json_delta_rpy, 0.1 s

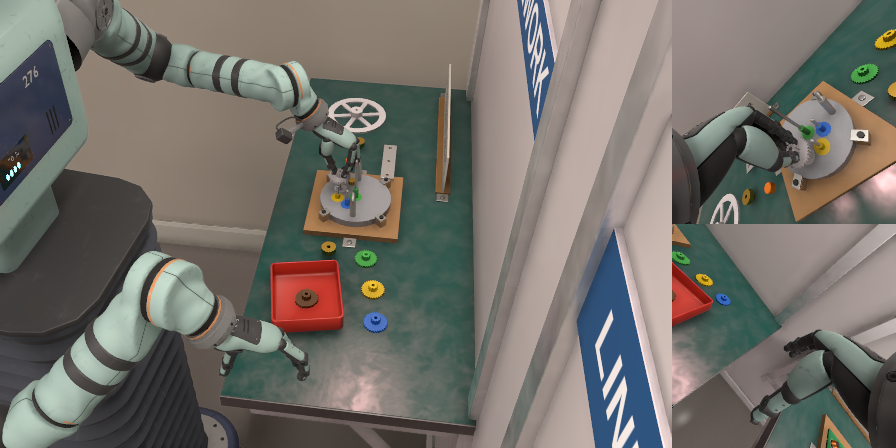R 408 -114 163, 0 0 -100, 96 26 0, 81, tips 13 -10 103, 18 89 104, 3 90 105. L 391 407 74, 0 0 -100, -99 -17 0, 5, tips 12 -29 105, 21 -47 106, 6 -46 105. Base. Camera 614 -592 928, -16 70 -70, 97 23 1

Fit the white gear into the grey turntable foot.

{"left": {"position": {"x": 1.0, "y": 0.4, "z": -0.5}, "grip": 0.00}}
